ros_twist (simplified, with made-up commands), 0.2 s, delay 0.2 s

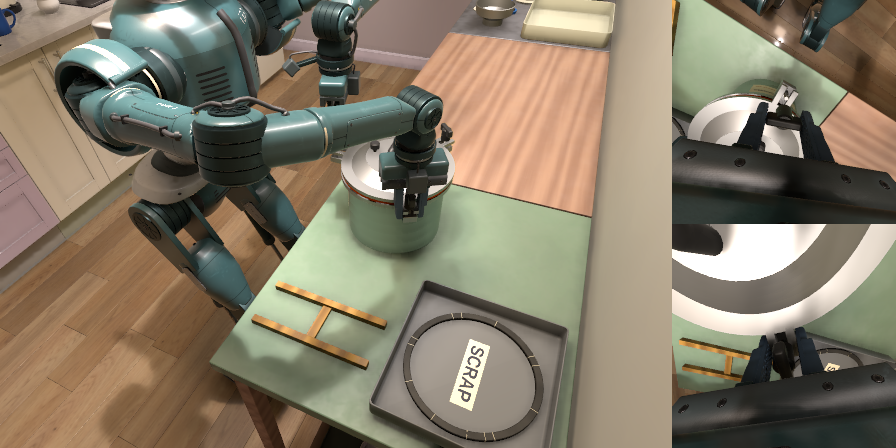R 503 -40 920, 1 -1 -100, 87 50 0, 29. L 305 76 990, 0 0 -100, -29 96 0, 38. Base. Camera 671 -633 1486, -34 63 -70, 90 44 -5

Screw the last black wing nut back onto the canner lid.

right_twist: {linear: {x: 0.000, y: 0.000, z: 0.000}, angular: {x: 0.00, y: 0.00, z: 0.00}}
right_gripper: {position: 0.000}
left_twist: {linear: {x: -0.007, y: 0.001, z: -0.058}, angular: {x: 0.00, y: 0.00, z: 0.00}}
left_gripper: {position: 0.028}
cmd_vel: {linear: {x: 0.000, y: 0.000}, angular: {z: 0.00}}
